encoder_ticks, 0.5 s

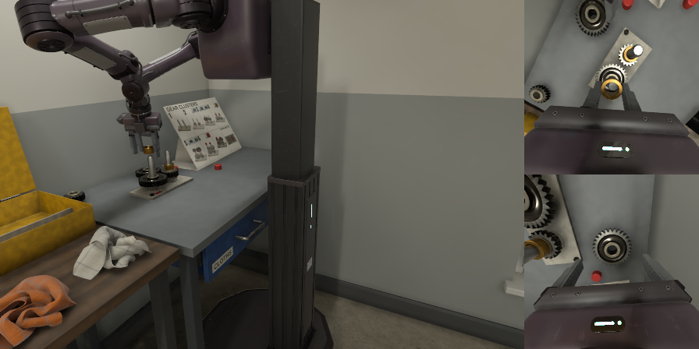R joints 78 3 -112 56 -65 3 56, 537 -26 900, 0 0 -100, 100 -1 0, 109. L joints 77 45 -104 117 -58 -21 95, 395 92 963, 13 -22 -97, -87 -50 0, 37. Torso joints 873. Base. Camera -457 893 1237, 43 -84 -32, -89 -45 -1
2940,2083,775,2682,1308,2077,2683,109,2926,2557,869,3374,1390,1814,3128,37,873,0,0,2048

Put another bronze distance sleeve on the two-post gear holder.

2937,2079,772,2672,1312,2078,2679,109,2921,2555,868,3376,1393,1808,3131,0,873,0,0,2048
